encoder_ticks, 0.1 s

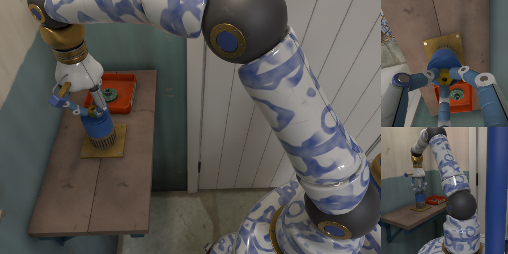R joints 48 32 0 75 0 73 13, 416 -390 125, -1 1 -100, 49 -87 -1, 17, tips 0 -16 145, 15 8 145, -14 8 146. Torso joints 495. Base. Camera 363 114 632, -21 -59 -78, -94 33 1
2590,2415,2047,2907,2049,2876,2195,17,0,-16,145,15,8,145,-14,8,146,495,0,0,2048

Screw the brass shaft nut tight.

2562,2416,2006,2903,2069,2881,2495,2,0,0,137,-6,-2,131,7,-4,132,496,0,0,2048
